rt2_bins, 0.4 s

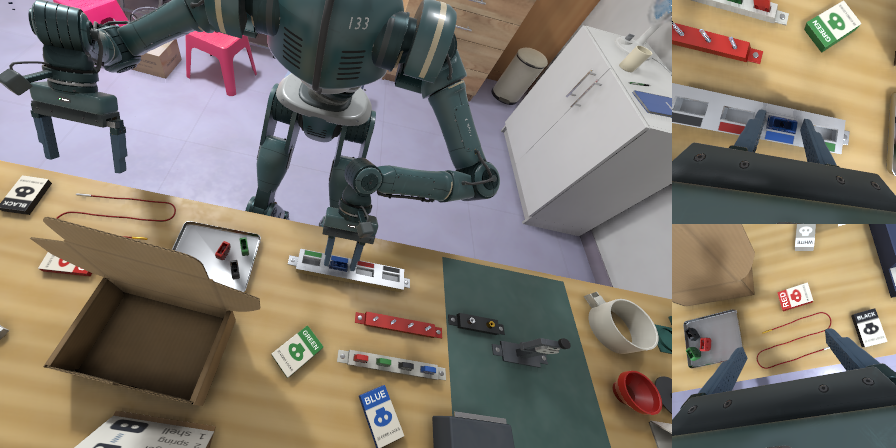R 458 -358 181, 50 4 -87, 7 -100 0, 110. L 465 155 43, 53 4 -85, 6 -100 -1, 50. Base. Camera 776 89 676, -54 5 -84, -19 97 18

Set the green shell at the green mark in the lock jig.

0 128 128 128 128 128 128 0 129 110 153 128 129 124 156 128 128 128
